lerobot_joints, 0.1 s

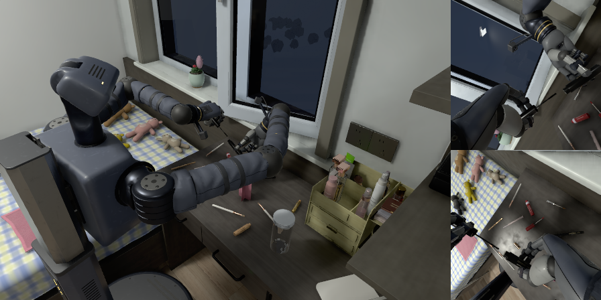R joints 89 26 -88 53 124 -96 33, 554 -110 191, -84 35 -41, 52 32 -79, 12, tips 15 32 124, 24 58 126, 6 59 125, -10 43 56, -22 42 51. L joints 96 19 -91 115 28 -97 65, 565 17 263, 52 32 -79, -84 35 -41, 13, tips 15 -34 123, 24 -62 125, 6 -61 125, -10 -43 56, -22 -41 51. Torso joints 604. Base. Camera -239 -703 880, 63 52 -57, 64 -77 0
{"right_j1.pos": 88.6, "right_j2.pos": 25.7, "right_j3.pos": -88.2, "right_j4.pos": 53.0, "right_j5.pos": 124.2, "right_j6.pos": -95.9, "right_j7.pos": 32.6, "right_grip.pos": 12, "right_thumb_x.pos": 14.5, "right_thumb_y.pos": 31.9, "right_thumb_z.pos": 124.3, "right_index_x.pos": 24.0, "right_index_y.pos": 58.3, "right_index_z.pos": 125.8, "right_middle_x.pos": 5.9, "right_middle_y.pos": 58.8, "right_middle_z.pos": 124.9, "right_ring_x.pos": -9.9, "right_ring_y.pos": 43.1, "right_ring_z.pos": 55.7, "right_little_x.pos": -22.0, "right_little_y.pos": 42.2, "right_little_z.pos": 50.7, "left_j1.pos": 96.0, "left_j2.pos": 19.2, "left_j3.pos": -91.2, "left_j4.pos": 114.6, "left_j5.pos": 28.3, "left_j6.pos": -96.9, "left_j7.pos": 65.4, "left_grip.pos": 13, "left_thumb_x.pos": 15.5, "left_thumb_y.pos": -33.7, "left_thumb_z.pos": 123.2, "left_index_x.pos": 23.8, "left_index_y.pos": -61.9, "left_index_z.pos": 125.0, "left_middle_x.pos": 6.3, "left_middle_y.pos": -61.0, "left_middle_z.pos": 124.8, "left_ring_x.pos": -10.1, "left_ring_y.pos": -43.0, "left_ring_z.pos": 55.8, "left_little_x.pos": -21.8, "left_little_y.pos": -41.4, "left_little_z.pos": 51.1, "t1.pos": 604.5, "forward.pos": 0.0, "left.pos": 0.0, "turn_left.pos": 0.0}

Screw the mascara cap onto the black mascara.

{"right_j1.pos": 88.6, "right_j2.pos": 25.7, "right_j3.pos": -88.2, "right_j4.pos": 53.1, "right_j5.pos": 124.2, "right_j6.pos": -95.9, "right_j7.pos": 32.6, "right_grip.pos": 0, "right_thumb_x.pos": 16.5, "right_thumb_y.pos": 49.0, "right_thumb_z.pos": 118.7, "right_index_x.pos": 22.4, "right_index_y.pos": 50.2, "right_index_z.pos": 122.9, "right_middle_x.pos": 5.7, "right_middle_y.pos": 52.3, "right_middle_z.pos": 122.1, "right_ring_x.pos": -10.1, "right_ring_y.pos": 43.4, "right_ring_z.pos": 55.5, "right_little_x.pos": -21.6, "right_little_y.pos": 42.1, "right_little_z.pos": 50.6, "left_j1.pos": 95.9, "left_j2.pos": 19.1, "left_j3.pos": -91.2, "left_j4.pos": 114.7, "left_j5.pos": 28.2, "left_j6.pos": -97.0, "left_j7.pos": 65.5, "left_grip.pos": 0, "left_thumb_x.pos": 15.6, "left_thumb_y.pos": -45.7, "left_thumb_z.pos": 119.2, "left_index_x.pos": 22.4, "left_index_y.pos": -56.1, "left_index_z.pos": 122.8, "left_middle_x.pos": 5.7, "left_middle_y.pos": -54.5, "left_middle_z.pos": 122.3, "left_ring_x.pos": -10.2, "left_ring_y.pos": -43.3, "left_ring_z.pos": 55.6, "left_little_x.pos": -21.0, "left_little_y.pos": -40.5, "left_little_z.pos": 51.9, "t1.pos": 604.4, "forward.pos": 0.1, "left.pos": 0.0, "turn_left.pos": 0.0}
